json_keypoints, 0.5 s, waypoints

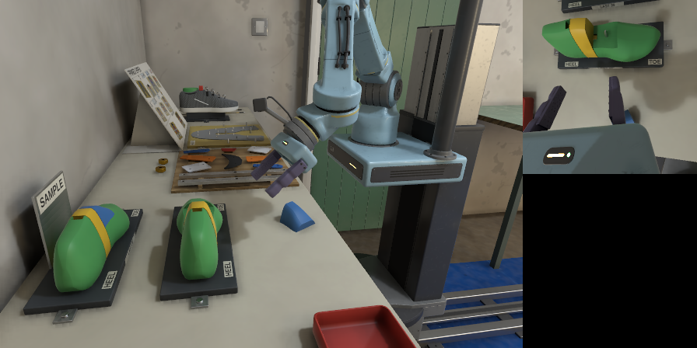R 530 477 939, 75 13 -64, 17 -99 0, 69. Camera 622 1050 1162, -15 -92 -36, -99 16 1
{"arm": {"points": [439.7, 461.3, 1016.5, 522.5, 521.1, 939.2, 537.7, 433.1, 939.0]}}

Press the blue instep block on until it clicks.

{"arm": {"points": [372.7, 501.6, 991.1, 474.9, 503.8, 913.9, 437.5, 422.7, 913.8]}}
